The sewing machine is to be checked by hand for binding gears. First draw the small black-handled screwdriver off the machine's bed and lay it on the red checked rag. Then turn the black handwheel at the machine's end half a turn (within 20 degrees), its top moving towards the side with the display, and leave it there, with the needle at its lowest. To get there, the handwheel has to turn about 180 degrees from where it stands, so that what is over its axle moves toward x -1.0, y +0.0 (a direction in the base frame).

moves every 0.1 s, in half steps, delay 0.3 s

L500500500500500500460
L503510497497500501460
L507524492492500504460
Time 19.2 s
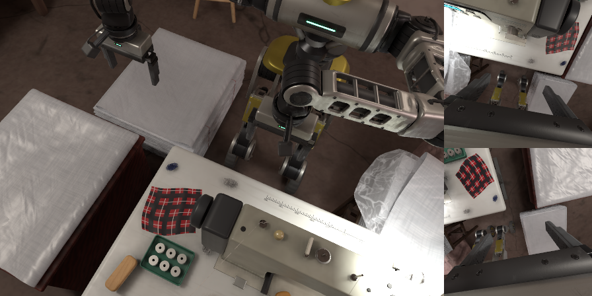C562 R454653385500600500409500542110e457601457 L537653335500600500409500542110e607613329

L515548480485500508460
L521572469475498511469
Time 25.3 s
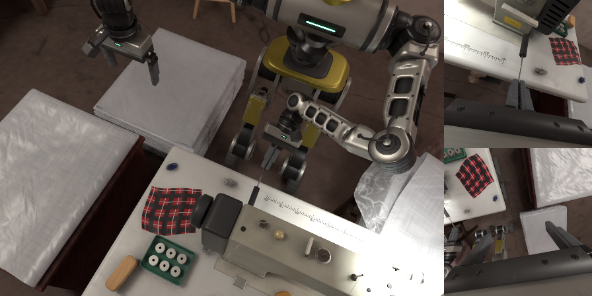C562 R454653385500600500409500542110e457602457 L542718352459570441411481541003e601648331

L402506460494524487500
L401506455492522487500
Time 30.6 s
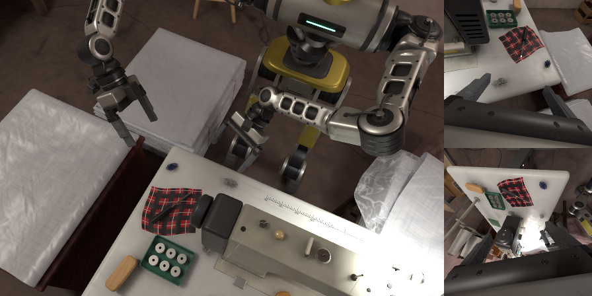C562 R458671355541576449530541586110e453610451 L514707355447573456436500577109e589633335

R486510537498516499500
R496514526497514497500
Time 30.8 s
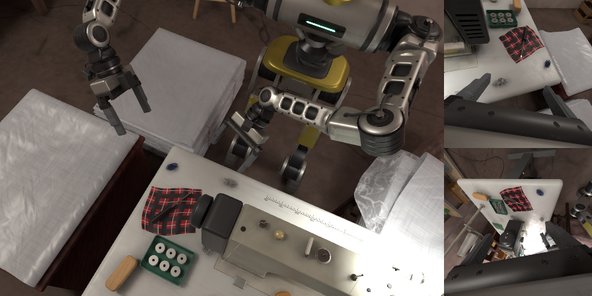C562 R453671362536577447536542584110e453614459 L514707355447573456436500577109e589633335

R506514513495512496500
R517512499493510496500
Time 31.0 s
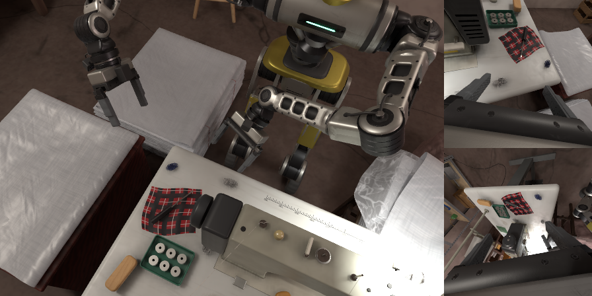C562 R450671367531577444541542581110e454619466 L514707355447573456436500577109e589633335

R526508485491506495500
R534504473490504497500
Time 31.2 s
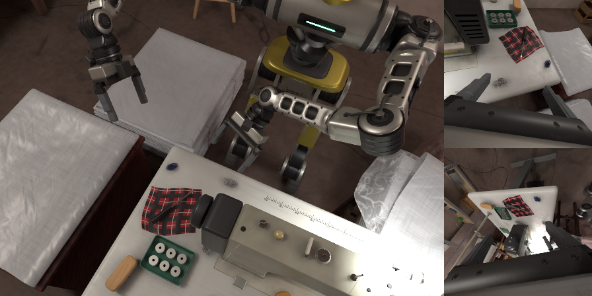C562 R450672370529576441546543578110e454626471 L514707355447573456436500577109e589633335

R543500466490502499500
R547494459490500499500e498572480
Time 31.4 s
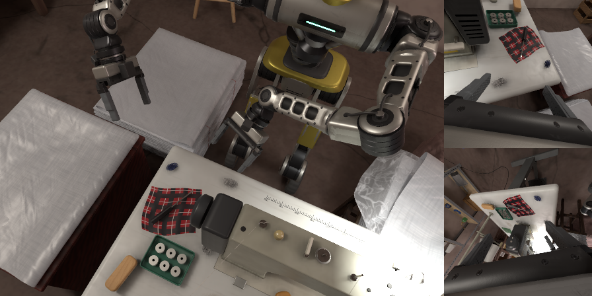C562 R451674370528574438550544575110e455633474 L514707355447573456436500577109e589633335

R548488455488498498500
R556480445486498498500
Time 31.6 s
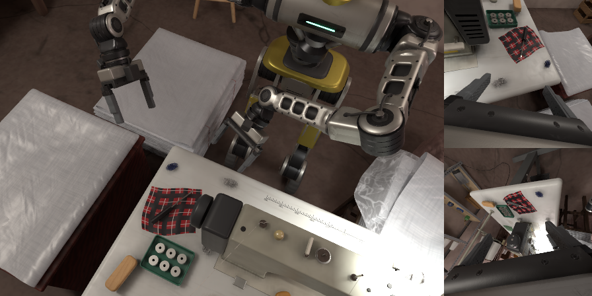C562 R455674367528571435551546572110e455632473 L514707355447573456436500577109e589633335

R570470432483496501500
R579464427481494500500
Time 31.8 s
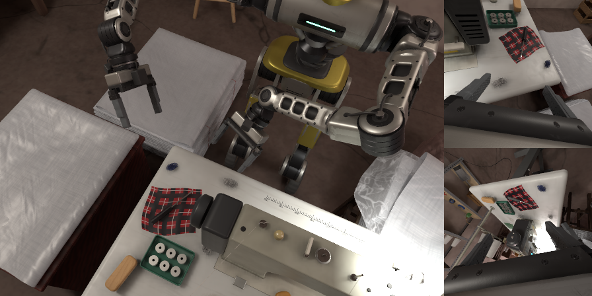C562 R459674364528569433551548571110e454629472 L514707355447573456436500577109e589633335

R570466441483494501500
R547470460487496502500
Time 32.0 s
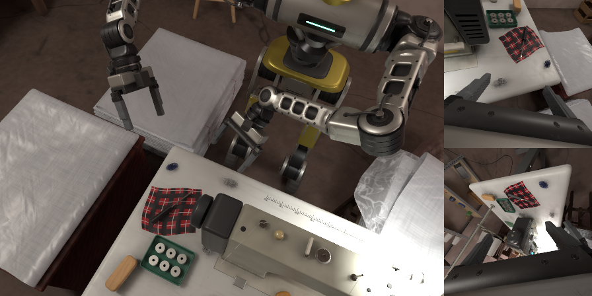C562 R460673362528568432551549570110e454629470 L514707355447573456436500577109e589633335

R532474473491498501500
R528478480493498502500
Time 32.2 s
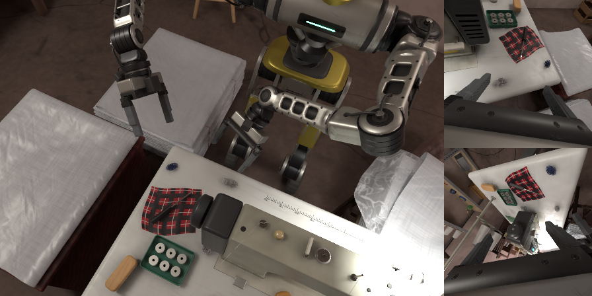C562 R470669354529563428550554568110e452628465 L514707355447573456436500577109e589633335

R519484485
R511492491497498501500
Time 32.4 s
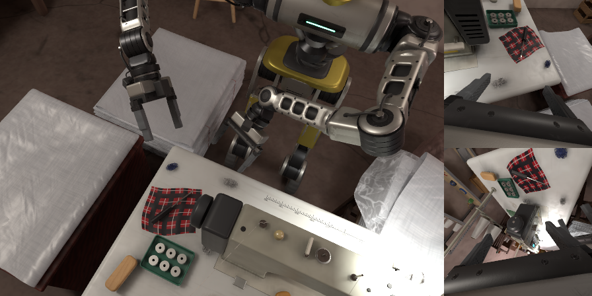C562 R475666349530560425548558566110e452627462 L514707355447573456436500577109e589633335

hold
R500500500
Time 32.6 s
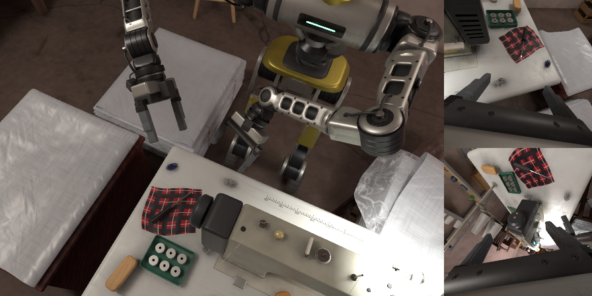C562 R478664347530558424547560564110e451625460 L514707355447573456436500577109e589633335

hold
hold
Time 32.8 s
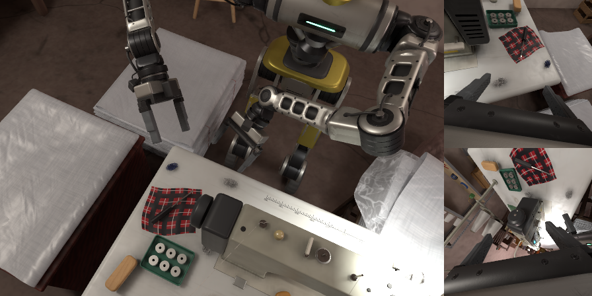C562 R479663346530557424547561564110e451625459 L514707355447573456436500577109e589633335

R505504518501498496500
R509510539504496493500
R516518568508492488500e514520555
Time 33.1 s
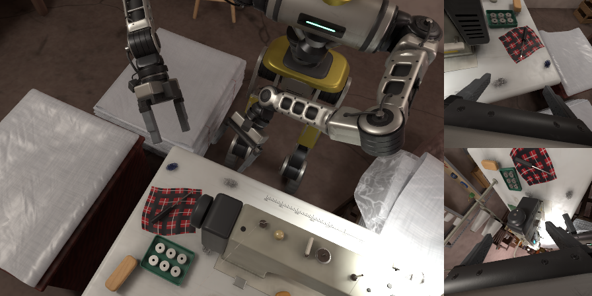C562 R479663346530557424547561564110e451625459 L514707355447573456436500577109e589633335

R521524591511488485500
R525526603512486483500e530554583
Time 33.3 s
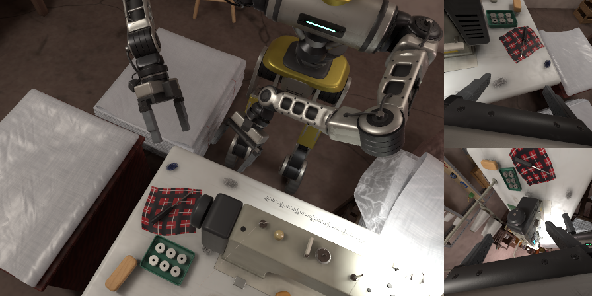C562 R479663346530557424547561564110e451625460 L514707355447573456436500577109e589633335

R525528605512486483500
R525528603513486481500e547590574
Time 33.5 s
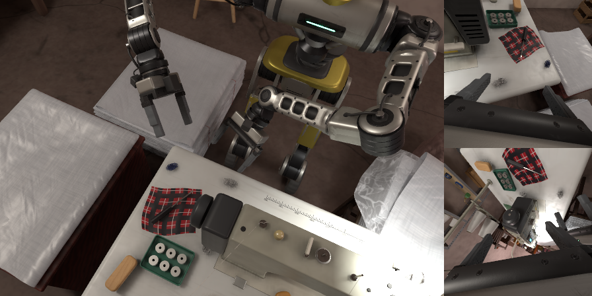C562 R481665354535558427547556568110e452627465 L514707355447573456436500577109e589633335

R527524599512486483500e554590566
R526522582511486485500e548576547
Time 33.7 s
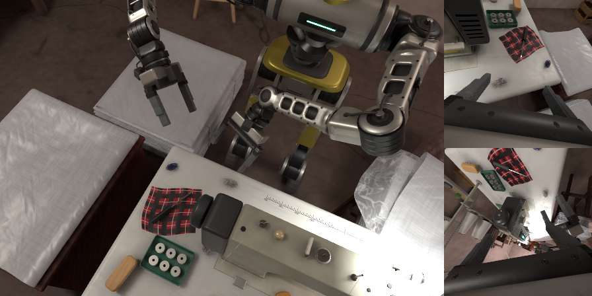C562 R484668365542559431547551572110e455633474 L514707355447573456436500577109e589633335

R515518557508490490500e534542530
R506508527
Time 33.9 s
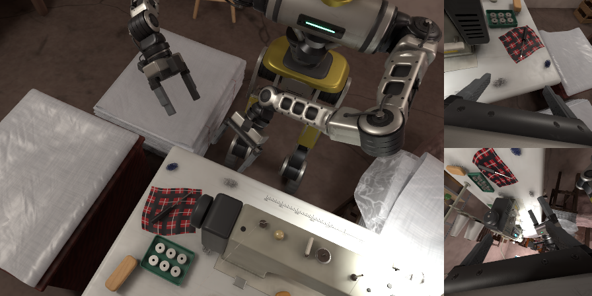C562 R485670375548559435547545576110e460640483 L514707355447573456436500577109e589633335

R501502509503498499500
hold
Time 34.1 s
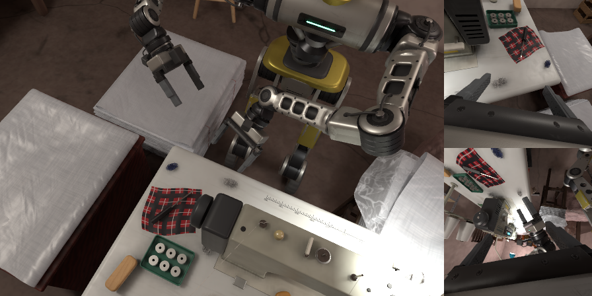C562 R488672384555558440546539580110e466649489 L514707355447573456436500577109e589633335

hold
hold
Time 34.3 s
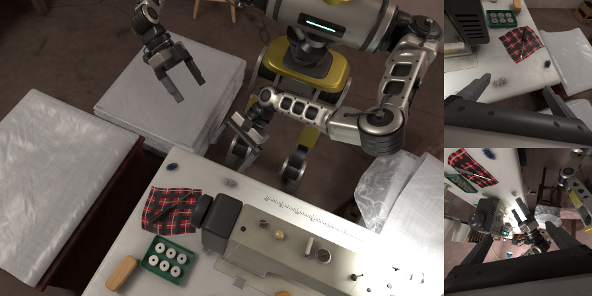C562 R489673388557558442545538581110e468652491 L514707355447573456436500577109e589633335

Re503518497
Re509538492
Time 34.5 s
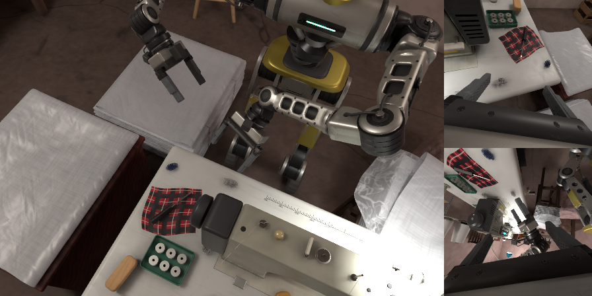C562 R489673388557558442545537581110e468651490 L514707355447573456436500577109e589633335

Re512548489
Re513550485
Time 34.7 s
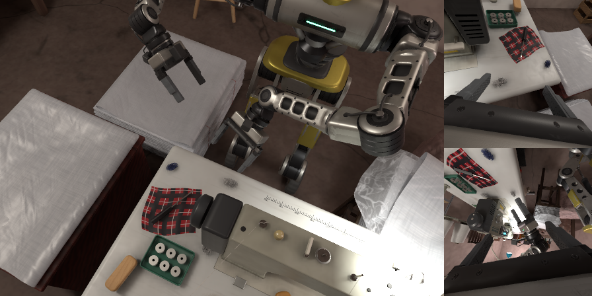C562 R489673388558558442545537582110e468651490 L514707355447573456436500577109e589633335

Re516554484
R500502500e517556480
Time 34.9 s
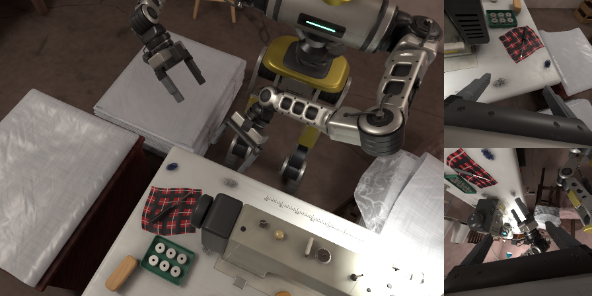C562 R489673388557558442545537582110e468655490 L514707355447573456436500577109e589633335

Re518556476
Re519554473
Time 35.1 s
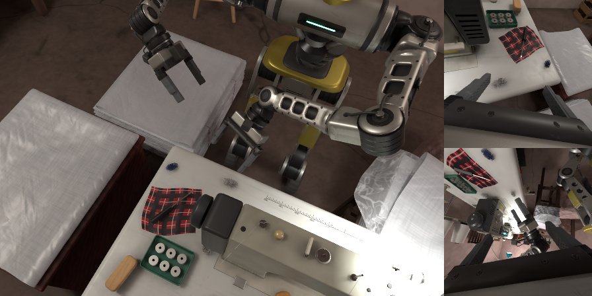C562 R489673388558558442545537582110e470660488 L514707355447573456436500577109e589633335

L500500500
hold
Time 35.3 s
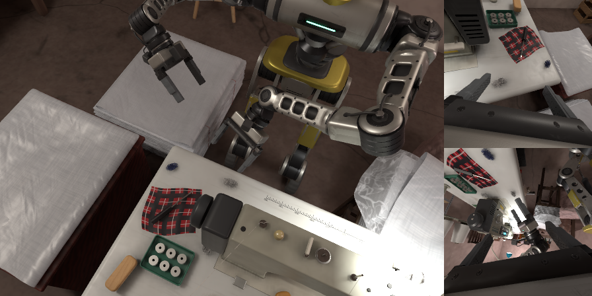C562 R489673388557558442545537581110e472666486 L514707355447573456436500577109e589633335

hold
hold
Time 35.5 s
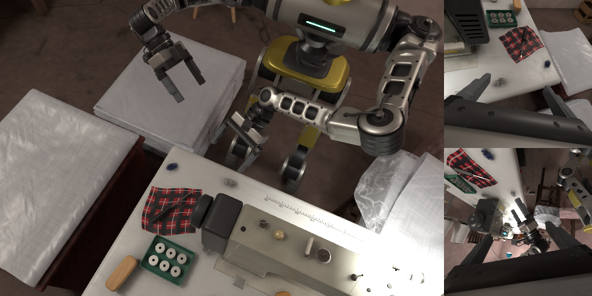C562 R489674388557558442545537581110e474672483 L514707355447573456436500577109e589633335

R500502487
R500504468501500498500
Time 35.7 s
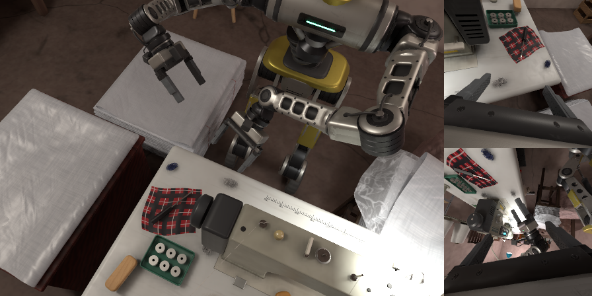C562 R489674388557558442545537582110e474673482 L514707355447573456436500577109e589633335

R500506441501498496500e459482457
R499510420503498497500e447476437
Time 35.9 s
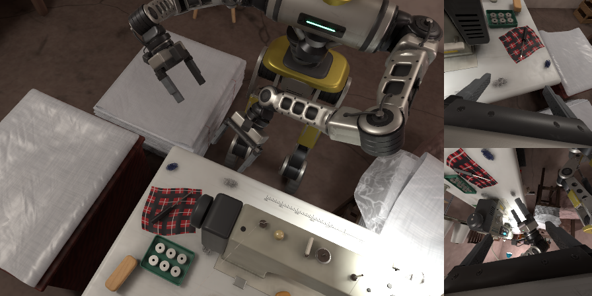C562 R489674388557558442545537582110e474673482 L514707355447573456436500577109e589633335

R499512407503498497500e450480421
R498512403501498496500e466498411
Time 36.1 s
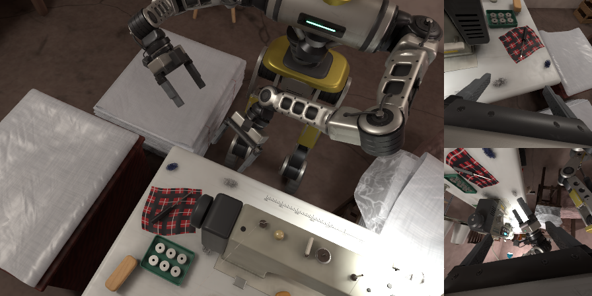C562 R489674383558558443545536582110e472672481 L514707355447573456436500577109e588633335

R497514400501498496500e483518398
R499514399501498496500
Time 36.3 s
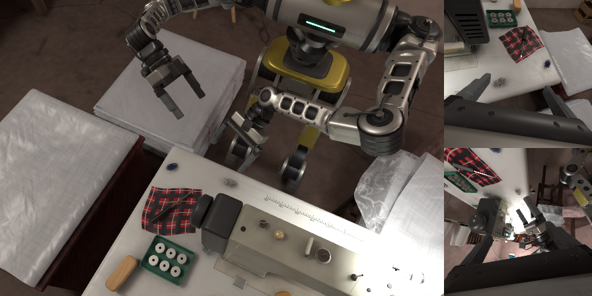C562 R489676374560558444544534583110e466669474 L514707355447573456436500577109e589633335

R502514398501496496500
R502514396503496497500
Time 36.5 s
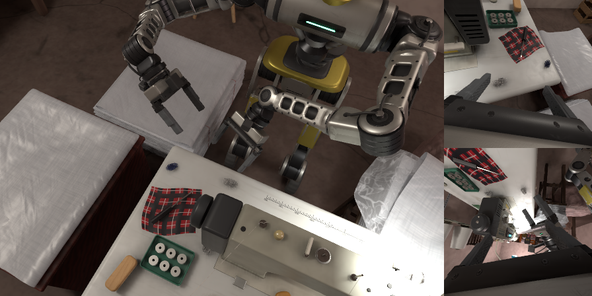C562 R489677364561557445544533584110e462669464 L514707355447573456436500577109e588633335

R500514395503498497500
R500514395501498496500
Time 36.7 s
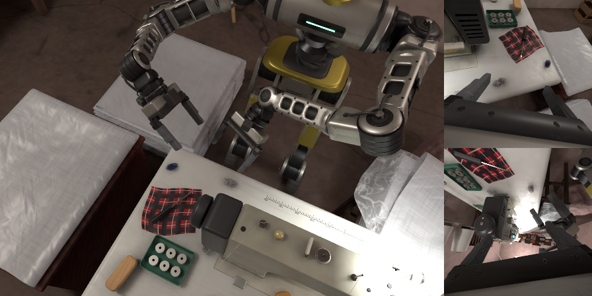C562 R489678356562557446544532584110e462671453 L514707355447573456436500577109e588633335

R502514398501498496500
R502514398503498497500
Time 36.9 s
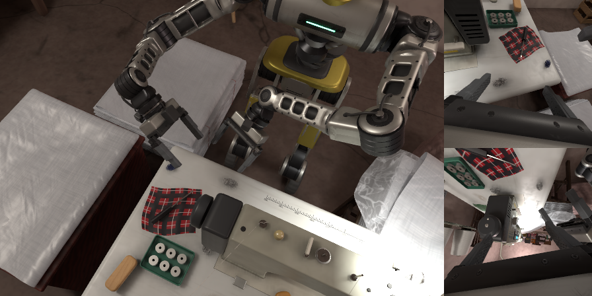C562 R489680345564557448543530585110e463673440 L514707355447573456436500577109e589633335

R508512404503498497500
R516514413501498496500
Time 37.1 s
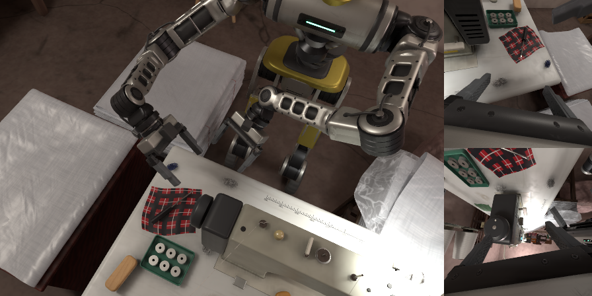C562 R489682331566556449542528586110e465673429 L514707355447573456436500577109e589633335

R530514432
R541512450
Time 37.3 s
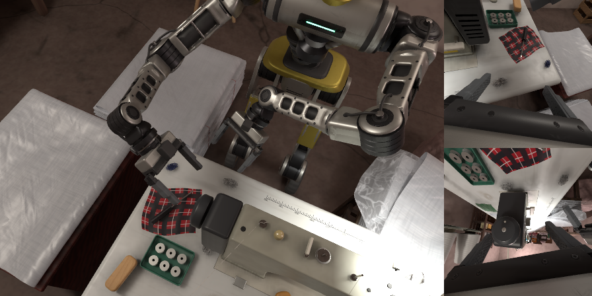C562 R489683320567556451542527587110e468672418 L514707355447573456436500577109e589633335

R540510469
R529506482
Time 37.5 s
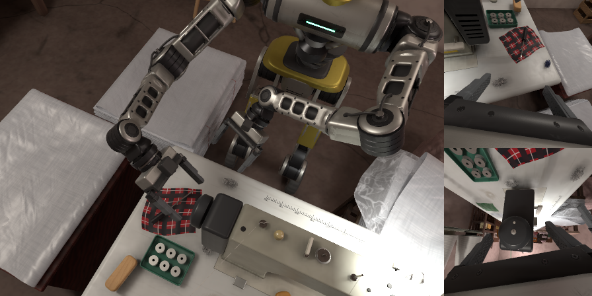C562 R491685312568555452541526587110e472669408 L514707355447573456436500577109e588633335

R515504492500500500500
hold
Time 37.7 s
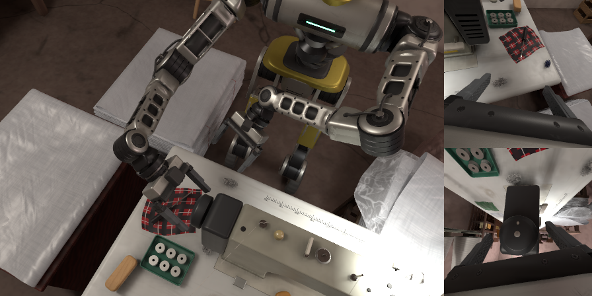C562 R496686307568555452541526587110e475668403 L514707355447573456436500577109e588633335

hold
hold
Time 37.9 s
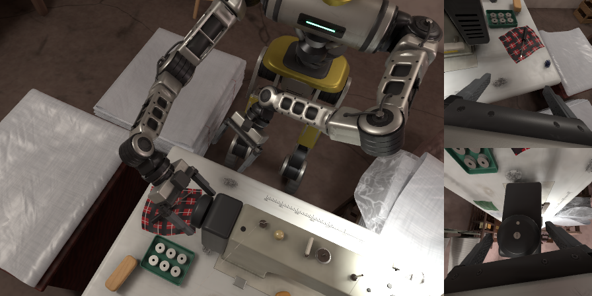C562 R498686306568555452541526587110e477668402 L514707355447573456436500577109e589633335

R502498501500500500460
R504498499500500500460
R503500499492500504460
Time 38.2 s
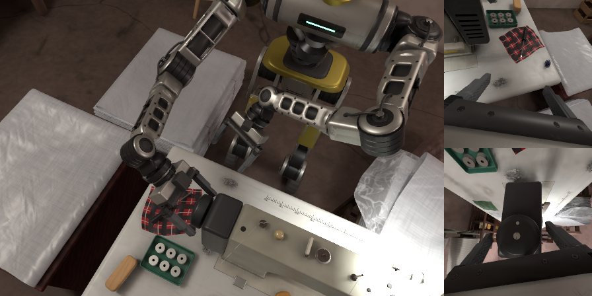C562 R499686306568555452541526587110e477668402 L514707355447573456436500577109e589633335

R502500501485498508460
R503500499472498514490
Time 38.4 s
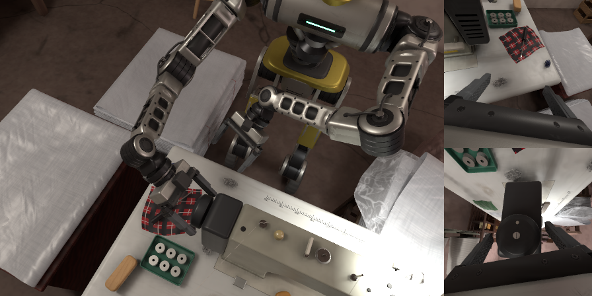C562 R499686306568555452541526587092e477668402 L514707355447573456436500577109e589633335

R501500498460498519490
R501500498453498522490
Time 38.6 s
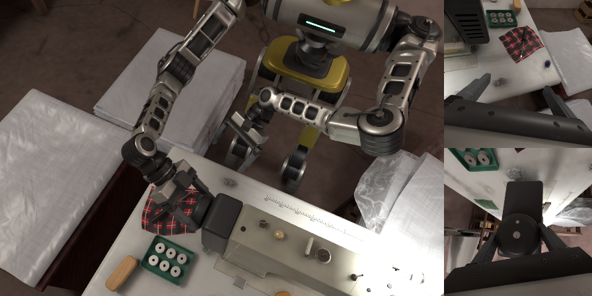C562 R499686306567555450541530586081e477669402 L514707355447573456436500577109e589633335

R501498498450500526500
R501498498450500526500
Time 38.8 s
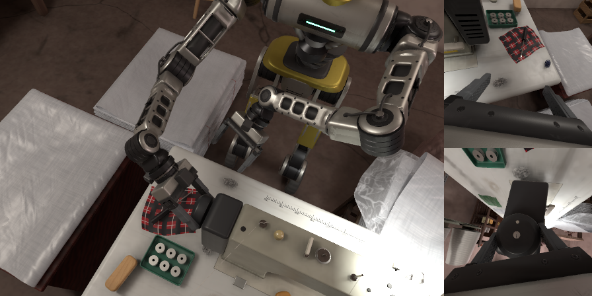C562 R499686305564552443539542582081e477671405 L514707355447573456436500577109e589633335

R503498499450498526500
R503498499448498525500
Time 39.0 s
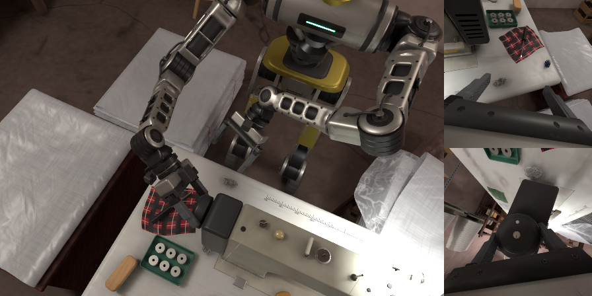C562 R499686305560546434535559573081e477676409 L514707355447573456436500577109e589633335

R503498499448498525500
R503498499450500526500
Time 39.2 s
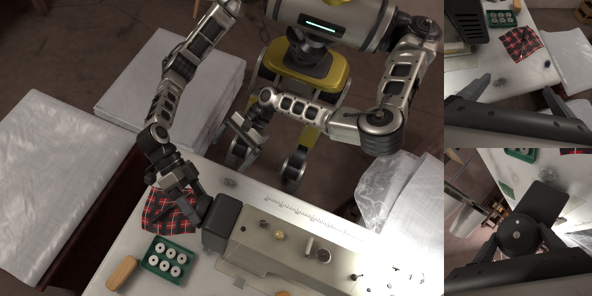C562 R499685305556538426529574560081e478680414 L514707355447573456436500577109e589633335

R503498499450500526500
R503498499450500526500
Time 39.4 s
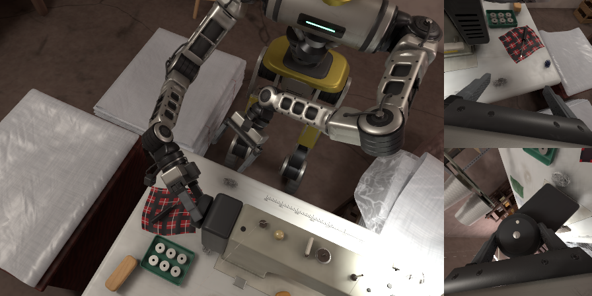C562 R498685305553528420521587544081e480684417 L514707355447573456436500577109e589633335

R502498501450500526500
R504498501450500526500
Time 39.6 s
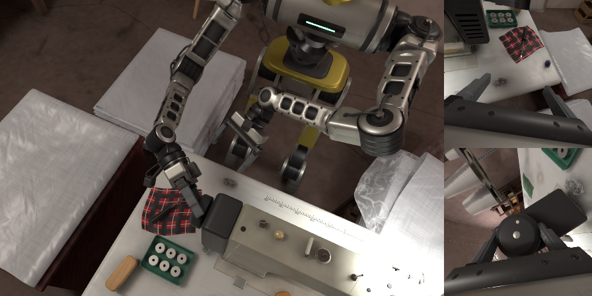C562 R498685304551517415513595527081e483688420 L514707355447573456436500577109e589633335

R504498501455500523500
R504500501467500519500
